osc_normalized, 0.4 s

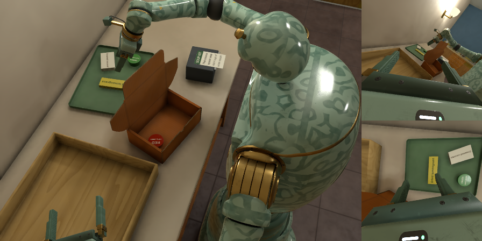R 613 -147 174, 38 23 -90, 40 -91 -7, 66. L 443 410 268, 48 -87 -7, -83 -48 28, 110. Base. Camera 107 622 1071, 19 -55 -82, -94 -34 0

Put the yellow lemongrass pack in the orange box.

[0.158, -0.110, -0.408, -0.083, 0.029, -0.307, -0.21, 0.000, 0.000, 0.000, 0.000, 0.000, 0.000, -1.00, 0.000, 0.000, 0.000]
